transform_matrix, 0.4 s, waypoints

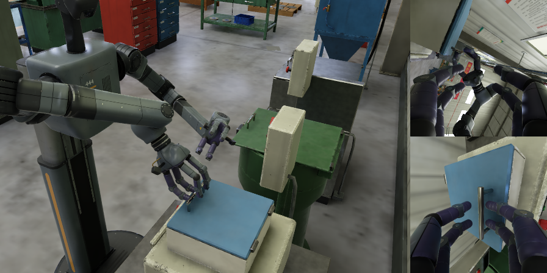R 596 -122 363, 66 0 -75, -75 0 -66, 28, tips 22 -23 176, 22 24 176, -22 24 176, -22 -24 176. L 545 87 403, 29 -93 20, 38 31 87, 62, tips 22 41 176, 22 -40 176, -22 -40 176, -22 40 176. Camera 973 -865 1102, -36 76 -54, 89 45 3
right matrix: -0.003 -0.750 0.662 0.596 -1.000 0.001 -0.003 -0.122 0.002 -0.662 -0.750 0.363; gripper: 0.028; thumb: 0.022 -0.023 0.176; index: 0.022 0.024 0.176; middle: -0.022 0.024 0.176; ring: -0.022 -0.024 0.176
left matrix: 0.876 0.384 0.292 0.545 0.176 0.310 -0.934 0.087 -0.449 0.870 0.204 0.403; gripper: 0.062; thumb: 0.022 0.041 0.176; index: 0.022 -0.040 0.176; middle: -0.022 -0.040 0.176; ring: -0.022 0.040 0.176

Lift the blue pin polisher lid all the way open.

right matrix: 0.008 -0.747 0.665 0.607 -1.000 -0.006 0.006 -0.121 0.000 -0.665 -0.747 0.353; gripper: 0.013; thumb: 0.022 -0.015 0.176; index: 0.022 0.016 0.176; middle: -0.022 0.016 0.176; ring: -0.022 -0.016 0.176
left matrix: 0.875 0.381 0.300 0.561 0.183 0.313 -0.932 0.089 -0.449 0.870 0.203 0.403; thumb: 0.022 0.040 0.176
